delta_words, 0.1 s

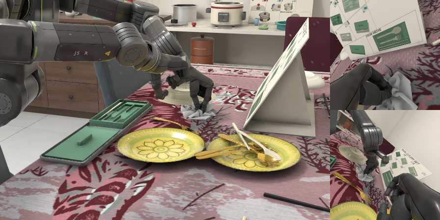R 13 310 1048, 22 94 27, 60 -34 72, 9, tips 18 30 106, 18 64 108, 7 44 74, -10 41 66, -22 39 60. L 105 427 1277, 0 100 0, -95 0 -31, 0, tips 16 -41 125, 24 -51 126, 5 -44 124, -10 -43 56, -22 -42 51. Base. Camera 1197, 0 32 95, 100 1 0

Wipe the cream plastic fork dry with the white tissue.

R right 0 close 1t500500499i500500500m500500499r500500500l500500500 L right 4 down 3 near 10 tipaway 0t501479492i497512496m500505497r500500500l500500500 B500500500
